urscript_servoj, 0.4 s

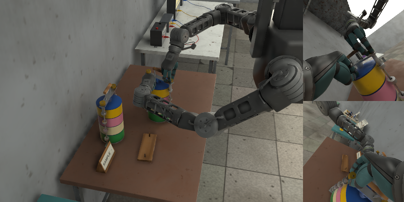R joints 65 71 -74 123 86 -52 -13, 448 -193 275, 0 -1 -100, 48 88 -1, 19, tips 15 30 124, 24 65 126, 6 64 125, -10 40 59. L joints 45 -1 -46 56 108 -59 -83, 539 -188 236, -7 -68 -73, 7 73 -68, 0, tips 14 -46 120, 24 -49 125, 6 -53 127, -10 -41 63. Torso joints 408. Base. Camera 430 1193 1125, 7 -81 -58, -100 -8 -1
servoj([1.1320, 1.2318, -1.2985, 2.1416, 1.4990, -0.9021, -0.2219]) # right
rq_move(204) # right
set_thumb([0.015, 0.030, 0.124]) # right
set_index([0.024, 0.065, 0.126]) # right
set_middle([0.006, 0.064, 0.125]) # right
set_ring([-0.010, 0.040, 0.059]) # right
servoj([0.7856, -0.0188, -0.8066, 0.9720, 1.8875, -1.0297, -1.4526]) # left
rq_move(255) # left
set_thumb([0.014, -0.046, 0.120]) # left
set_index([0.024, -0.049, 0.125]) # left
set_middle([0.006, -0.053, 0.127]) # left
set_ring([-0.010, -0.041, 0.063]) # left
set_torso([0.408])
set_base([0.000, 0.000, 0.0000])

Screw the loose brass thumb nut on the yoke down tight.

servoj([1.1127, 1.2606, -1.3039, 2.2527, 1.1751, -0.9019, 0.2958]) # right
rq_move(244) # right
set_thumb([0.017, 0.046, 0.119]) # right
set_index([0.022, 0.055, 0.123]) # right
set_middle([0.006, 0.056, 0.122]) # right
set_ring([-0.010, 0.041, 0.057]) # right
servoj([0.7756, -0.0180, -0.8168, 0.9615, 1.8758, -1.0273, -1.4557]) # left
set_thumb([0.015, -0.042, 0.122]) # left
set_index([0.023, -0.045, 0.124]) # left
set_middle([0.005, -0.045, 0.124]) # left
set_ring([-0.010, -0.041, 0.062]) # left
set_base([0.000, 0.000, -0.0004])
